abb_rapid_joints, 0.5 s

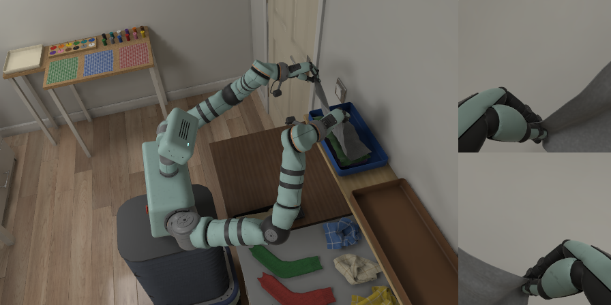R joints 106 51 -26 80 76 -84 67, 634 -137 1406, 63 40 -67, 73 0 68, 0, tips 12 35 105, 19 40 105, 3 38 106. L joints 113 35 -29 76 61 -104 75, 632 67 1399, 68 -9 -73, -73 0 -68, 0, tips 13 -37 105, 18 -44 106, 4 -37 104. Torso joints 202. Base. Camera 181 -884 2262, 8 64 -76, 97 -22 -9
T_ROB_R: MoveAbsJ [105.6,50.5,-25.8,79.6,75.8,-83.6,67.2], vmax, fine, tool0;
T_ROB_R: g_MoveTo 0.0;
T_ROB_R: Set_thumb [12.1,35.1,105.1];
T_ROB_R: Set_index [18.6,40.0,104.8];
T_ROB_R: Set_middle [2.6,38.2,105.7];
T_ROB_L: MoveAbsJ [113.1,35.1,-29.5,75.7,61.4,-103.7,74.5], vmax, fine, tool0;
T_ROB_L: g_MoveTo 0.0;
T_ROB_L: Set_thumb [13.4,-37.1,105.2];
T_ROB_L: Set_index [17.9,-43.5,105.9];
T_ROB_L: Set_middle [3.5,-36.6,104.1];
Set_torso [202.3];
Set_base [0.0,0.0,0.0];

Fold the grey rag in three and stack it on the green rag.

T_ROB_R: MoveAbsJ [105.5,51.8,-25.6,82.3,77.6,-86.2,69.8], vmax, fine, tool0;
T_ROB_R: g_MoveTo 0.4;
T_ROB_R: Set_thumb [15.0,58.3,94.4];
T_ROB_R: Set_index [15.4,25.2,97.2];
T_ROB_R: Set_middle [4.2,31.0,101.0];
T_ROB_L: MoveAbsJ [113.3,35.3,-28.6,77.7,64.0,-107.8,76.6], vmax, fine, tool0;
T_ROB_L: g_MoveTo 0.1;
T_ROB_L: Set_thumb [15.5,-60.6,94.8];
T_ROB_L: Set_index [16.0,-25.4,97.2];
T_ROB_L: Set_middle [4.3,-32.7,101.2];
Set_base [-0.1,0.0,0.0];
